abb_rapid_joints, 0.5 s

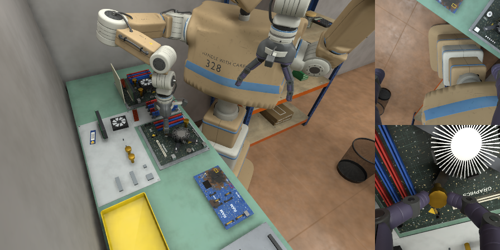R joints 107 21 -109 123 -72 5 156, 308 -169 63, 0 -1 -100, 82 57 0, 16, tips 0 -17 144, 0 16 145. L joints 161 17 -111 108 -70 62 -90, 279 153 352, 0 0 -100, 0 -100 0, 126, tips 0 75 146, 0 -74 147. Torso joints 457. Base. Camera 846 180 719, -64 -30 -71, -45 89 3
T_ROB_R: MoveAbsJ [107.4,20.8,-108.7,123.3,-71.6,5.0,156.2], vmax, fine, tool0;
T_ROB_R: g_MoveTo 16.4;
T_ROB_R: Set_thumb [0.0,-16.6,144.1];
T_ROB_R: Set_index [0.0,16.5,144.8];
T_ROB_L: MoveAbsJ [161.0,16.9,-111.1,108.3,-69.5,62.5,-89.7], vmax, fine, tool0;
T_ROB_L: g_MoveTo 126.1;
T_ROB_L: Set_thumb [0.0,74.6,146.0];
T_ROB_L: Set_index [0.0,-74.0,146.6];
Set_torso [457.4];
Set_base [0.0,0.0,0.0];

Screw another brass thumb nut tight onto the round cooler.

T_ROB_R: MoveAbsJ [107.5,20.7,-108.5,123.3,-71.9,5.2,157.6], vmax, fine, tool0;
T_ROB_R: g_MoveTo 22.1;
T_ROB_R: Set_thumb [0.0,-20.0,144.4];
T_ROB_R: Set_index [0.0,19.8,145.2];
